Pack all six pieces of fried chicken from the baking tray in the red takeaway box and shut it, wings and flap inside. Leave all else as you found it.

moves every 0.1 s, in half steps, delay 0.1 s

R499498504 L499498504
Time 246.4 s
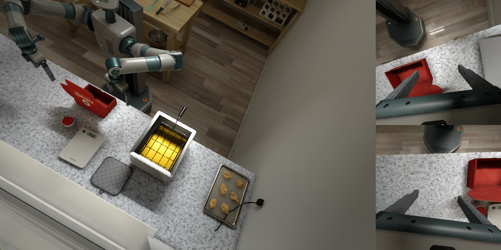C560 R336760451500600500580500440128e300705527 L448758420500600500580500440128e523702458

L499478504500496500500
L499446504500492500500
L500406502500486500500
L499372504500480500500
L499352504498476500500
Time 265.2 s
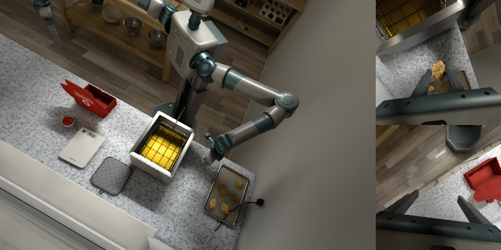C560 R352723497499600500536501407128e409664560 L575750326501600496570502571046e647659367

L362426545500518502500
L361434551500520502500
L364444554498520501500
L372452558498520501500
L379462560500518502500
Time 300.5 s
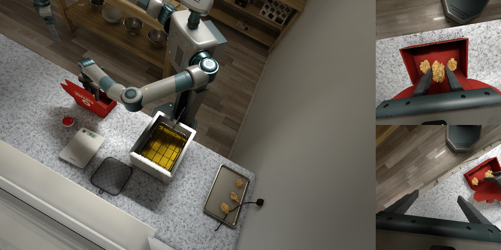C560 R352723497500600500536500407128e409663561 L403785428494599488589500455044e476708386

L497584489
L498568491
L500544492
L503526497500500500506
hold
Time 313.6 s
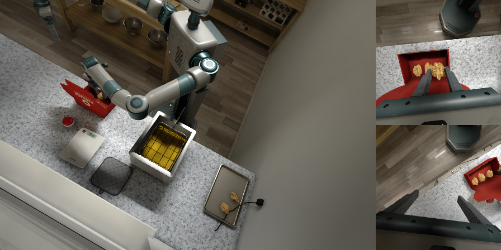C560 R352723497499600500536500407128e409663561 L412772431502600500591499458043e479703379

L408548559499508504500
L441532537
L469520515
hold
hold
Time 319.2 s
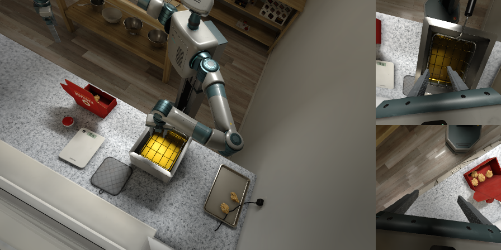C560 R352723497500600500536500407128e409663561 L514742352499600500600501492058e596688331

L632500404498486500500
L630508403498486500500
L631512401498486500504
L629518401498486500500e605500558
L628526403499486498500e591504556
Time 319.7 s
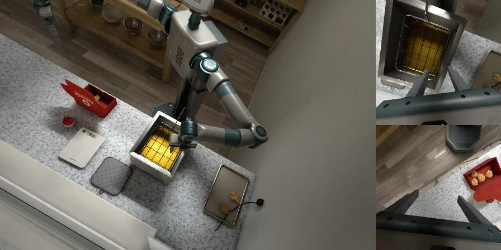C560 R353723497499600500536500407128e409663561 L543744330499600500600501503062e627688344

L628534405499486498500
L626540404498486500503
L623546406498486500500
L621550405498486500500
L621554405498486500500e527502523
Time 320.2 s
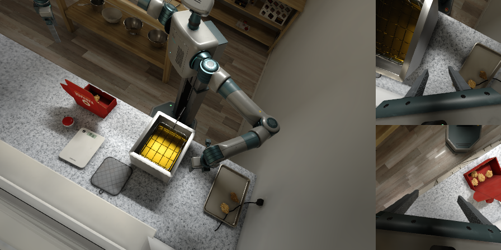C560 R353723497499600500536500407128e409663561 L571753308499600501599501513065e642687356

L619558405498486500500e517508515
L617564406498486500500
L614566407498486500500
L612570409497486497500
L610572408497486497500
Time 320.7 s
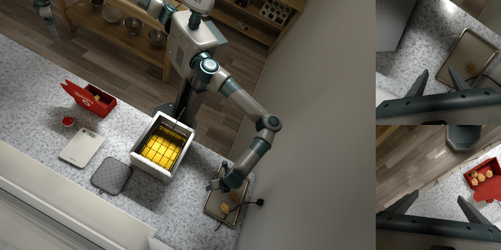C560 R353723496499600500536501407128e409663561 L597768287499600501597501524065e644688357

L608576410497488497500e465514466
Re499502496 L605580413498488500500e451522459
L592578422498490500500
L576570435496490499500
L548546457
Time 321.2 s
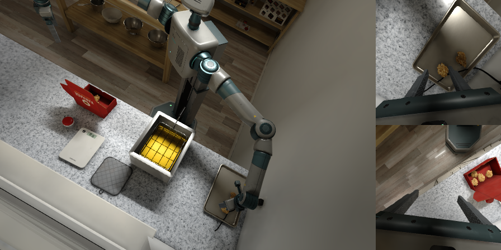C560 R353723496499600500536501407128e409663561 L619785269499600501595500532065e634692349

L522524479
hold
hold
L500498502
hold
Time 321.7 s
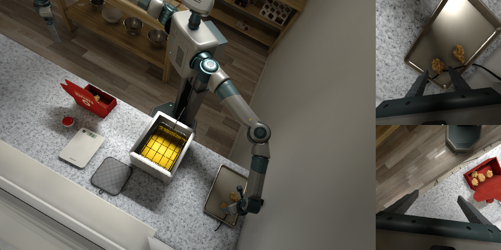C560 R352723497499600500536500407128e409663561 L622789267500600500594500533065e631692347

hold
hold
hold
L497496505
L496496507
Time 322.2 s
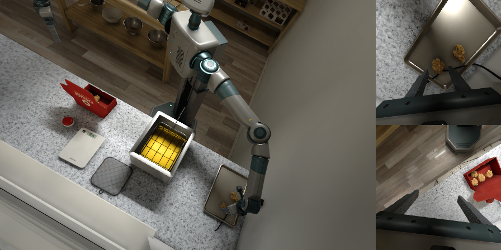C560 R352723496499600500536501407128e409663561 L622789266500600500594500533065e631692347

hold
hold
hold
L499520506500492500497
L498542508500486500500
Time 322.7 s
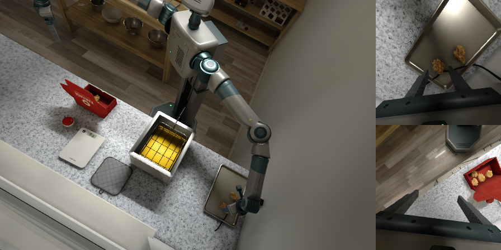C560 R352723496499600500536501407128e409663561 L621789267500600500594500534062e631692347

L499560506500486500500
L501562504
L500548502
L501528502
hold
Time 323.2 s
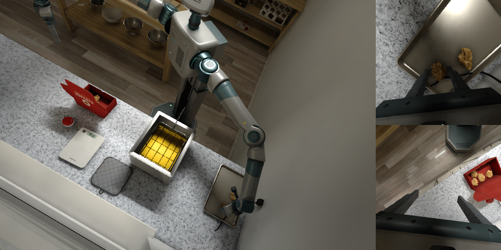C560 R352723496499600500536501407128e409663561 L621801267500600500592500540062e625694343

hold
hold
L501498504500500500497
hold
L500498502500500500497
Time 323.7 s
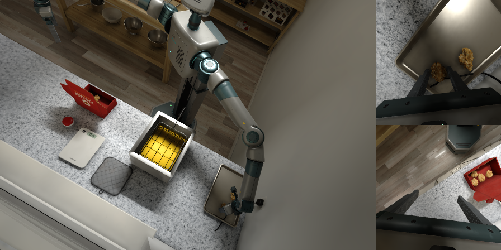C560 R352723496499600500536501407128e409663561 L621802268500600500592500540059e624694343

hold
L500496502500500500497
L501496504
L501496504500500500497
hold
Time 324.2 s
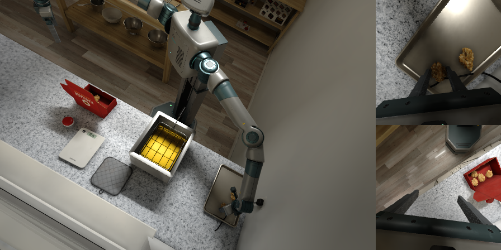C560 R352723496499600500536501407128e409663561 L621802267500600500592500540050e624694343

L501496502500500500497
hold
hold
L499498504500500500497
hold
hold
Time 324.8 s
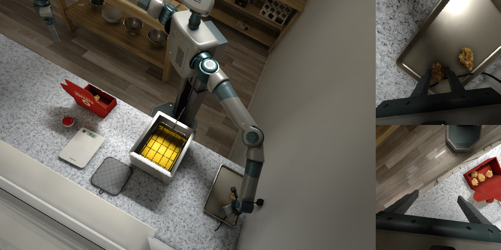C560 R352723496499600500536501407128e409663561 L621802267500600500592500540047e624694343

L499466504
L494434509500502500500
L472406528500504502500
L448396549498508501500e575486552
L425392568498510500500
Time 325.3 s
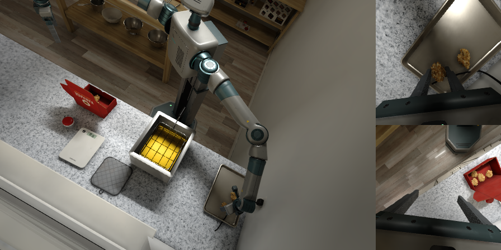C560 R352723496499600500536501407128e409663561 L618791270500600501592500539047e634691349

L412396577498512500500
L403402582500512500500
L400408586502512500500
L397412589502512500500e518494517
L396414591502514500500e508500508
